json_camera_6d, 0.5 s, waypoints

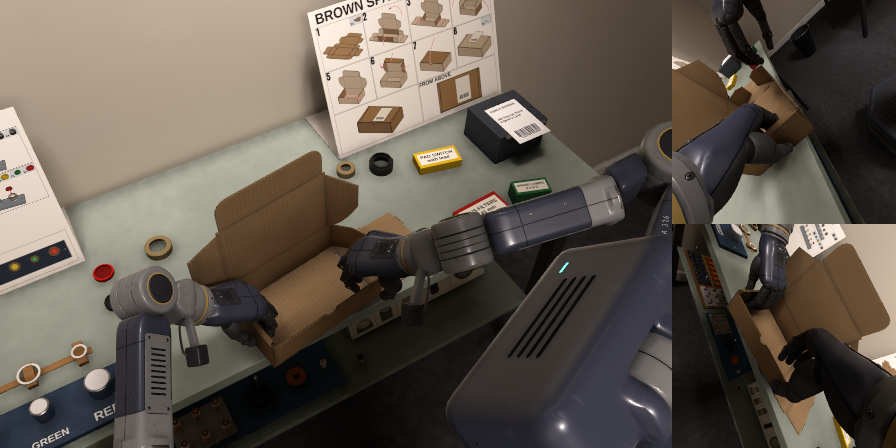R 54 101 1042, 2 50 87, -92 -33 21, 32, tips 15 24 124, 21 70 125, 4 72 125, -13 71 121, -27 72 109. L -135 185 1071, 8 62 78, -87 42 -25, 5, tips 16 -45 124, 21 -66 125, 4 -64 125, -12 -61 121, -28 -64 109. Base. Camera 1758, -2 -65 -76
{"right": {"position": [0.054, 0.101, 1.042], "rotation": [-0.392, 0.802, -0.451, -0.920, -0.331, 0.211], "gripper": 0.032, "thumb": [0.015, 0.024, 0.124], "index": [0.021, 0.070, 0.125], "middle": [0.004, 0.072, 0.125], "ring": [-0.013, 0.071, 0.121], "little": [-0.027, 0.072, 0.109]}, "left": {"position": [-0.135, 0.185, 1.071], "rotation": [0.483, 0.660, -0.576, -0.872, 0.423, -0.247], "gripper": 0.005, "thumb": [0.016, -0.045, 0.124], "index": [0.021, -0.066, 0.125], "middle": [0.004, -0.064, 0.125], "ring": [-0.012, -0.061, 0.121], "little": [-0.028, -0.064, 0.109]}, "base": [0.000, 0.000, 0.000]}

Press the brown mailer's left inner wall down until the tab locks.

{"right": {"position": [0.078, 0.045, 1.093], "rotation": [-0.067, 0.888, -0.455, -0.997, -0.046, 0.057], "gripper": 0.032, "thumb": [0.014, 0.024, 0.124], "index": [0.020, 0.070, 0.125], "middle": [0.004, 0.070, 0.125], "ring": [-0.013, 0.071, 0.121], "little": [-0.027, 0.072, 0.109]}, "left": {"position": [-0.135, 0.186, 1.071], "rotation": [0.483, 0.660, -0.576, -0.872, 0.423, -0.246], "gripper": 0.000, "thumb": [0.017, -0.054, 0.121], "index": [0.021, -0.060, 0.123], "middle": [0.004, -0.062, 0.123], "ring": [-0.012, -0.060, 0.120], "little": [-0.028, -0.064, 0.109]}, "base": [0.000, 0.000, 0.000]}
